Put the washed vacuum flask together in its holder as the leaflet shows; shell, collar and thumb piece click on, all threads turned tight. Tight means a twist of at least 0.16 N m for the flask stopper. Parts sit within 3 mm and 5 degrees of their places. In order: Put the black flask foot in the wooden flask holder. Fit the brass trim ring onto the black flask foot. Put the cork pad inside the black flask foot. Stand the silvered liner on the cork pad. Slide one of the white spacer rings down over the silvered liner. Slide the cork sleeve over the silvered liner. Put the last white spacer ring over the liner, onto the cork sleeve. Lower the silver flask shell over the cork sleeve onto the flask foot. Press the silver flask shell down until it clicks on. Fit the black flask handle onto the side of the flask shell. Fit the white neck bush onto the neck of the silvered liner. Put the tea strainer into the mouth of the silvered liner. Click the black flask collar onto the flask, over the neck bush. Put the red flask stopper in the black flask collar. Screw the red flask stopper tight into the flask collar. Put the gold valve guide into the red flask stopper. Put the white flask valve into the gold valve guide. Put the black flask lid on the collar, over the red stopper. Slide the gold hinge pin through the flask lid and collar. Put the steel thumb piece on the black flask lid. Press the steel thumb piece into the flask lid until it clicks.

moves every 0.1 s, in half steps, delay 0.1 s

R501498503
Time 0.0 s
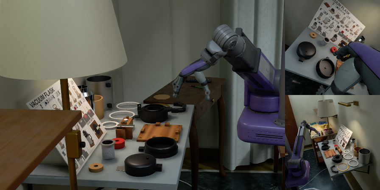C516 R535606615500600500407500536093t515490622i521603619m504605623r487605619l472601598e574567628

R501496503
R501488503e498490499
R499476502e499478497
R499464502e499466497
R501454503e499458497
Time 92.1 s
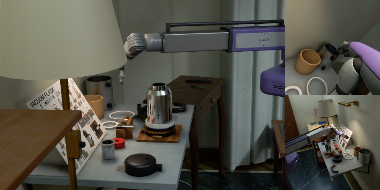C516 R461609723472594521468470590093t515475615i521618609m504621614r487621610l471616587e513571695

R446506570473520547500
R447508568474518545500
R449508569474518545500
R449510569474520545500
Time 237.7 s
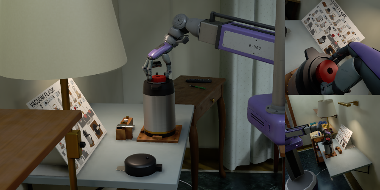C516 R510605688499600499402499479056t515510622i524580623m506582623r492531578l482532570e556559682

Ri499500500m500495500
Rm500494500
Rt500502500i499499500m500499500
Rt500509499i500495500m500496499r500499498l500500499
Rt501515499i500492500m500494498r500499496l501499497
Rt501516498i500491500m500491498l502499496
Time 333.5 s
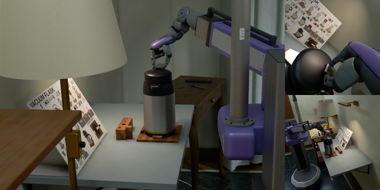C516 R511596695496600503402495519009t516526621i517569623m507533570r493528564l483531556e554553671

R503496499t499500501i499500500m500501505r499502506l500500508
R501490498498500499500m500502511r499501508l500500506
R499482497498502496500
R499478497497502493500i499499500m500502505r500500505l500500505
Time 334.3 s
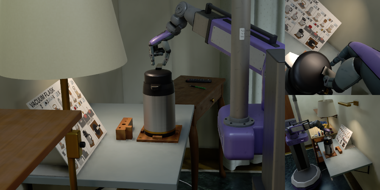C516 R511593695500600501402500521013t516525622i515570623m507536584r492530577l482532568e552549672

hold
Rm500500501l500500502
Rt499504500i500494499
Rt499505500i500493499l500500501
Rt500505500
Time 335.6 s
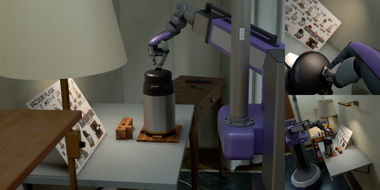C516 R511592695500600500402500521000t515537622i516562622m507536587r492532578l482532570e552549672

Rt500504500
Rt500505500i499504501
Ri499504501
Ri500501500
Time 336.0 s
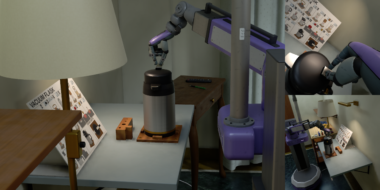C516 R511592695500600500402500521000t515539623i516558621m506537587r492532578l482532570e552549672

Ri501496499
Rt499504499
Ri499504501
hold
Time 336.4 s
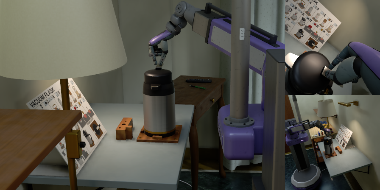C516 R511592695500600500402500521000t516540623i517558621m506537587r492532578l482532570e552549672

hold
Ri500499500
Ri501496499
Ri501495499
hold
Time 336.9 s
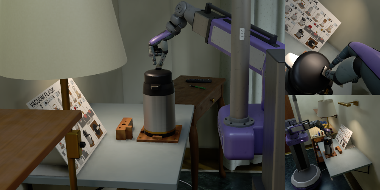C516 R511592695500600500402500521000t516540623i516561622m506537587r492532578l482532570e552549672

Ri499504501
hold
Ri499504501
Ri500498500
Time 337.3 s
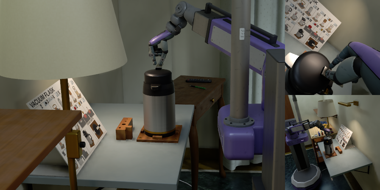C516 R511592695500600500402500521000t516540623i516563622m506537587r492532578l482532570e552549672

Ri501496499
Ri501495499
hold
Ri499504501
hold
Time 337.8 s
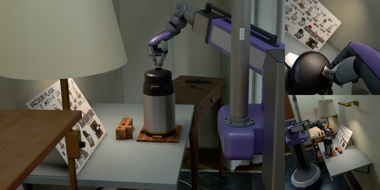C516 R511592695500600500402500521000t516540623i516559622m506537587r492532578l482532570e552549672

Ri499503501
Ri500497499
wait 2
Ri499504501
Ri499506501
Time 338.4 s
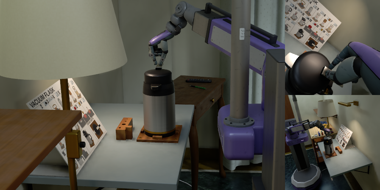C516 R511592695500600500402500521000t516540623i516559621m506537587r492532578l482532570e552549672

Ri499505501
Ri500501500
hold
hold
Ri500501500
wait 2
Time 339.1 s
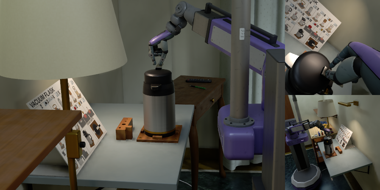C516 R511592695500600500402500521000t516540623i516564622m506537587r492532578l482532570e552549672

Ri500501501
hold
Rt500506497i500502500m500499499
Rt500509497i500499500m500498496r500499496l501500498
R503502499t499504499i500498500m500499500r499500500l500500501
R503506499i500495499m500499500l500500501
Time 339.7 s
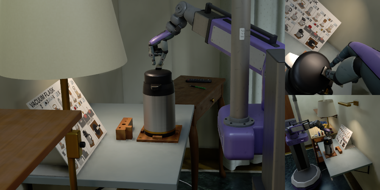C516 R511592695500600500402500521000t516542622i516565623m506537586r492531577l482532569e552549672

R501510498i500495499r500500501
R501512498
R501516498i500502500
R500520500
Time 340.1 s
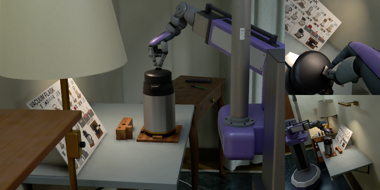C516 R511593695500600500402500521000t515542623i516560622m506537587r491531578l482532570e552549672

R500522500
Ri500503501
R500514500i500503501
R499508502t500503499m500498499r500500499l501500499
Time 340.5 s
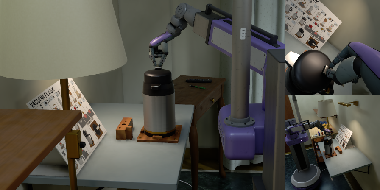C516 R511594695500600500402500521000t515543622i516564622m506538587r492531578l482532571e552550672

R499500502t500505498i500499500m500498497r500499496l501500497
R500492500t500506498m500498496l501499496
R501490498t500507498i500498500m500498496r500499496l501499496
Ri500498500m500498496r500499496l501499497
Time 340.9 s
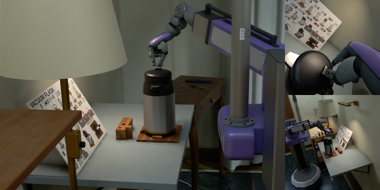C516 R511593695500600500402500521000t516543622i516565623m506537586r492531576l482532568e552549672

Rt499499501m500499502r500501503l500501504
Rt498500500i500496499
Ri500495499
R503494499t499493499i500498499
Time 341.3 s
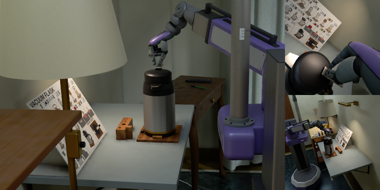C516 R511593695500600500402500521000t516542623i516561622m506537586r492531578l482532569e552549672

R503482499t499490499i500503500
R503466499t499488499i499507501
R503454499t500488500i499510501
R501446498t500488500i499511501
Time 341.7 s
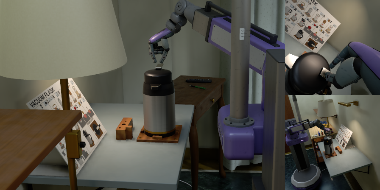C516 R511589695500600500402500521001t515534622i516562622m506536587r492532578l482532570e552546672

R501442498t500490500i499510500
R503440499i500506500
R503438499
R503440499
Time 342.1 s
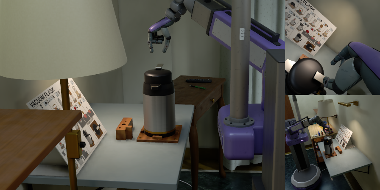C516 R511578695500600500402500521018t515521622i515574623m506536587r492532578l482532570e552536672

R501448498
R501458498
R503476499
R503490499
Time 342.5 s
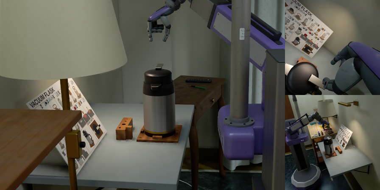C516 R511567695500600500402500521020t515520622i515574623m506536587r492532578l482532570e551526673

hold
hold
hold
hold
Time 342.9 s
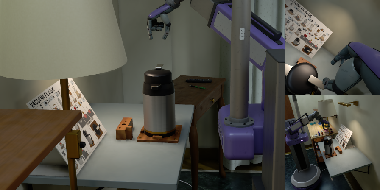C516 R511566695500600500402500521020t515520622i515574623m506536587r492532578l482532570e551526673

hold
hold
hold
hold
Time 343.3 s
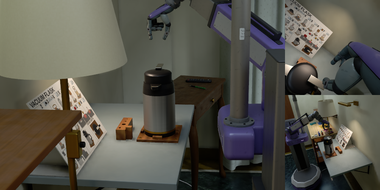C516 R511566695500600500402500521020t515520622i515574623m506536587r492532578l482532570e551526673

done
